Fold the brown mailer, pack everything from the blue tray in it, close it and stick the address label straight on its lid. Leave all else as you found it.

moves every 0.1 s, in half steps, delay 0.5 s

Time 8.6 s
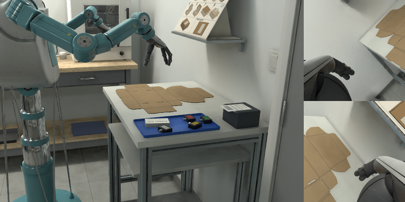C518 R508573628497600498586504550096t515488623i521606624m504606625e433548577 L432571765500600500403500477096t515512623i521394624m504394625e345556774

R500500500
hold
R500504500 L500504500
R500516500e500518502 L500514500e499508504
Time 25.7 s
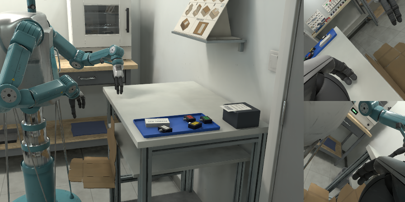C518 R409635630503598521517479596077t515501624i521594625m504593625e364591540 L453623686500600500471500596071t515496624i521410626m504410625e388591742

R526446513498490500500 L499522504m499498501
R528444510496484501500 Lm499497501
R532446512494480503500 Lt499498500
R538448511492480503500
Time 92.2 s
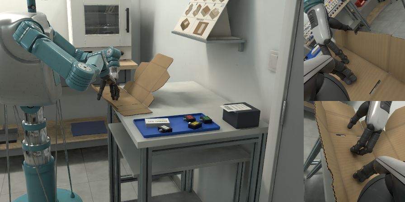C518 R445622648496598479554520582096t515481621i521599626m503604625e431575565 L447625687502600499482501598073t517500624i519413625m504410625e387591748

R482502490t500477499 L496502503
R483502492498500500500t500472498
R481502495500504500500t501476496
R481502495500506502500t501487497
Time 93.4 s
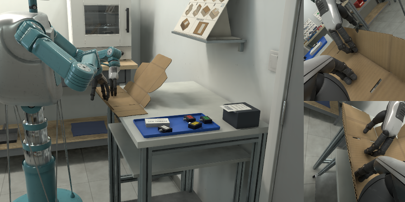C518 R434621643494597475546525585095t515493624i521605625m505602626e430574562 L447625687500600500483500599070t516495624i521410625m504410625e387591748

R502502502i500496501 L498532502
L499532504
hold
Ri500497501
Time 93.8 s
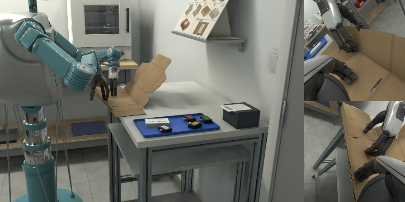C518 R434621643494597475546525585095t515492624i521602625m505602626e430574562 L447625687501600500483500599070t516496624i521411625m505410625e387591748

hold
R502500498506498497500i500498501
R500498498513494494500
R497494496523492491500
R497492496531490488500i500499500
R497492494534488485500i500502499
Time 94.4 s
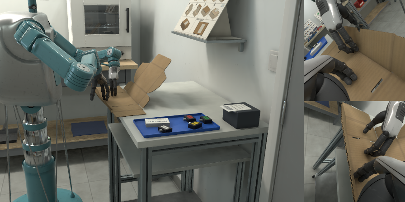C518 R434621643494597475546525585095t515492624i521601625m505602626e430574562 L447625687501600499483501599071t516497624i522412625m505411625e387591748

R499494496534488483500
R499494496534488485500
R499494496535488487500
R499496496529490490500i500501500
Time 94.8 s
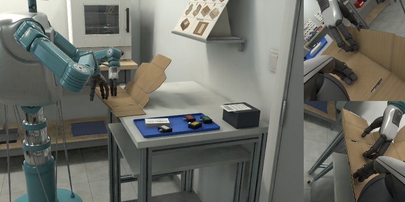C518 R434620643499599484544515589094t515492624i521599626m505602626e426574557 L447625687501600499483501599071t516497624i522412625m505411625e387591748

R500498498521494491500
R502500500
R502502500
hold
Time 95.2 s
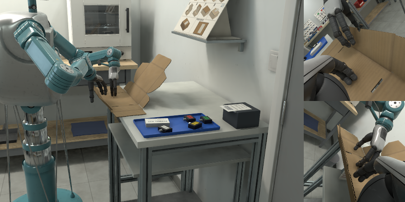C518 R433618643511599509536487592095t515492624i521601625m505602626e416571544 L447625687501600499483501599071t516497624i522412625m505411625e387591748

hold
hold
R506500503
R511498505500502500500
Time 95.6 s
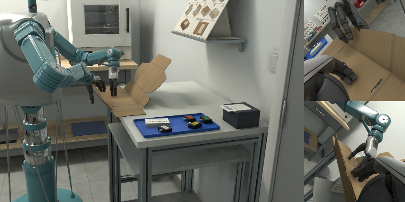C518 R433617643517595525530471591095t515492624i521602625m505602626e410568538 L447625687501600499483501599071t516497624i522412625m505411625e387591748

R513496506
R513496506500502500500
R513496506500504500500
R513498506
R513498506500502500500
R513496504500502500500
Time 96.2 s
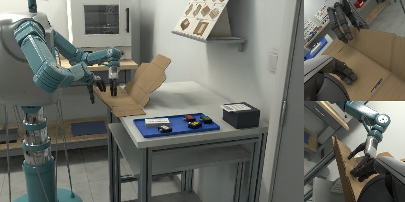C518 R433617643517595525531471591095t515492624i521602625m505602626e410568538 L447625687501600499483501599071t516497624i522412625m505411625e387591748

R513496504500504500500
R513496506
R511496507500504502500
R511494505500504502500
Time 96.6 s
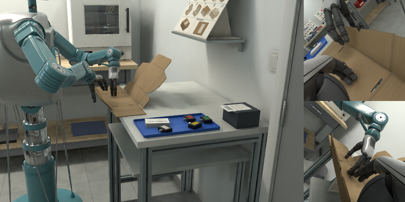C518 R436616645518595525533471590095t515492624i521602625m505602626e411569539 L447625687501600499483501599071t516497624i522412625m505411625e387591748

R511494505500504502500
R513496506
R513496506500504500500
R513496506500504500500
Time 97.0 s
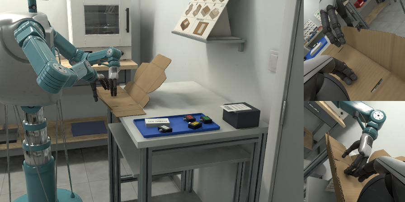C518 R438615645519595524534471589095t515492624i521602625m505602626e412570540 L447625687501600499483501599071t516497624i522412625m505411625e387591748

R511496507500506502500t499501500
R513498506500506502500
R513500506499508504500e511500509
R515500506497510505500
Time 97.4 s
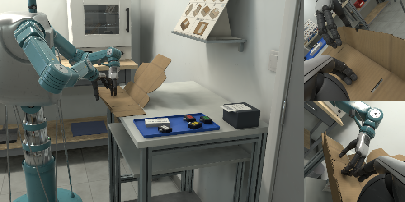C518 R439613646518595524537471588095t515491624i521602625m505602626e413570541 L447625687501600499483501599071t516497624i522412625m505411625e387591748

R515500506497510505500
R513502506499510504500t500502501
R513502506499510504500
R513502506499510504500t500503501
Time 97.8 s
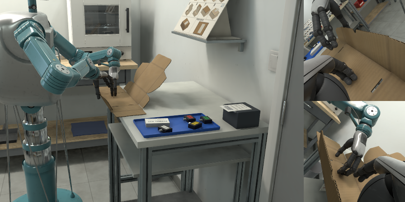C518 R441612647518595523541471587096t515491624i521602625m505602626e414571543 L447625687501600499483501599071t516497624i522412625m505411625e387591748

R511502505498506502500
R506502503t500503501
Rt500503501
Rt500503501
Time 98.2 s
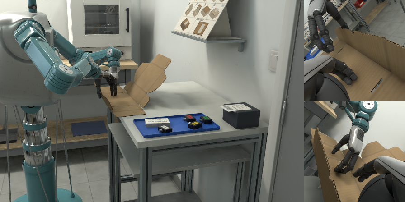C518 R444612648517596520548474584096t515490624i521602625m505602626e417572545 L447625687501600499483501599071t516497624i522412625m505411625e387591748

hold
hold
R508514501493498505500
R510528501483496510500
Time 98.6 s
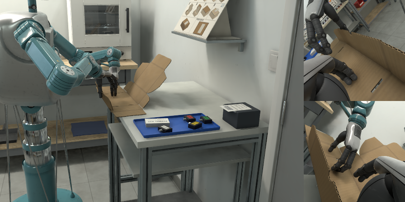C518 R445612649516597519552476582095t515491624i521602625m505602626e418573547 L447625687501600499483501599071t516497624i522412625m505411625e387591748

R510536503476498513500
R506538503470500514500
R505534505466502515500
R505530507464502517500t499501500
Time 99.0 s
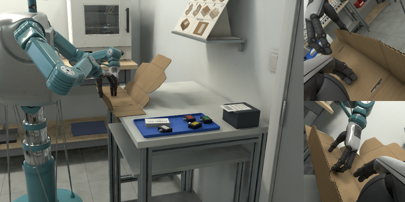C518 R445612649516597519552476582094t515492624i521602625m505602626e418573547 L447625687501600499483501599071t516497624i522412625m505411625e387591748

R505528509470502516500t499500500
R505524507478500513500
R503518504487500508500
R502520498m500502500
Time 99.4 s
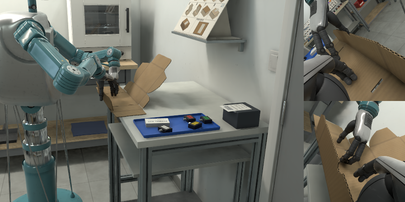C518 R446619648507600503553494585094t515493625i521602625m505602626e423575554 L447625687501600499483501599071t516497624i522412625m505411625e387591748

Rt501501500m500503500
hold
hold
Rm500504501
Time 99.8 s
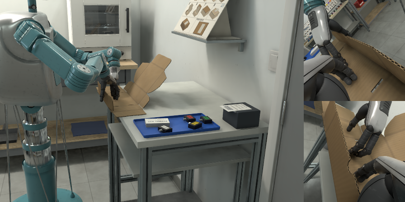C518 R446623649497598482553516583094t514492624i521602625m504600625e430575565 L447625687501600499483501599071t516497624i521412625m505411625e387591748

hold
Rt499500500m500505501
L509510507500488502500
Rm500506501 L526480511500466502500t499500500i500498500
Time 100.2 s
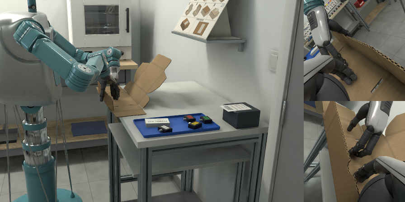C518 R446623649497598482553517583093t515493624i521602625m504600625e431575565 L447625687501600499483501598071t516497624i521412625m504411625e387591748

Rt499500500m500507501 L530460528500458500500t500501500i499497500m499498501
L513458553498468498500t500502500
Rm500508500 L495474579494480497500
Rm500509500 L485488593494486497500
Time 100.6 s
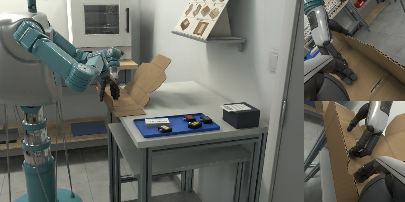C518 R446623649498598482553516583093t516492624i521602625m504600625e430576565 L447625687501600500482501598071t515497624i522412625m505411625e387591748

L483492597494488497500
Ri500501500m500510500 L483494597494490497500
L493500598496490499500
Rt498501500i500501500m500511500 L506506598496488501500
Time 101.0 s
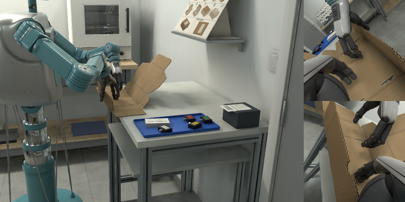C518 R446623650498598482553516583093t516492624i521601625m504599625e431576565 L450618695501600499458502591074t515497624i521409625m504408625e385590752

L530512585498490500500
Rm500512500 L557514565500494500500
R501520496493500507500t499501500 L569528535500490500500
Rm500513500 L566552507502484502500
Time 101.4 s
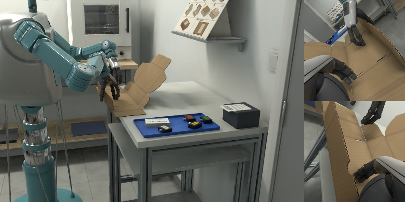C518 R446623649498598482553516583094t516492624i521602626m504599625e431576565 L447616715504600494451507587075t515498624i521408625m504408625e373587764

Rt500501500 L547552475502484500500
Rt500501500 L529528446497488496500
Rt500502500m500514499 L499500437495494495500
Rt500503500 L470478448493498495500
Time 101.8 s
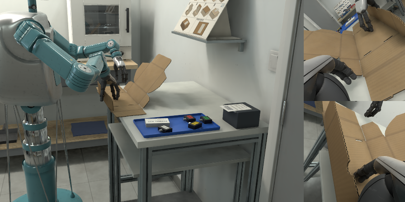C518 R446623649498598482553516583093t514492624i521602626m504600625e431576565 L455618731505600493445509583075t515498624i521408625m504408625e372584767

Rm500515499 L456466448493500495500t506493501
L457462450t502498501i501499500
Rm499515499 L468466442
L481472434
